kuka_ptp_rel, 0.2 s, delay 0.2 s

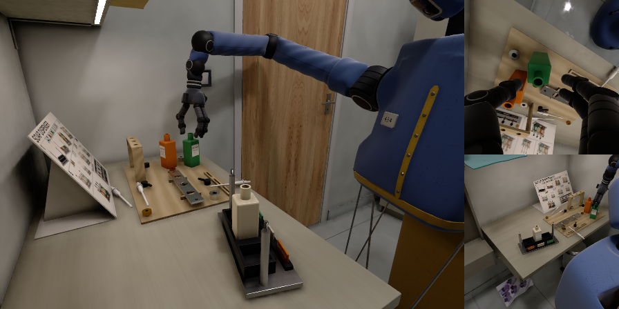R joints 131 60 -125 105 -75 19 0, 743 -451 165, 13 13 -98, -69 73 1, 72, tips 0 -48 176, 15 47 178, -15 46 178. Torso joints 559. Base. Camera 753 592 401, -17 -93 -31, -98 18 0

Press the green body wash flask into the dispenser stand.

PTP_REL {A1 -0.35, A2 0.30, A3 0.04, A4 0.19, A5 0.34, A6 -0.53, A7 0.45}
GRIP(73.0)
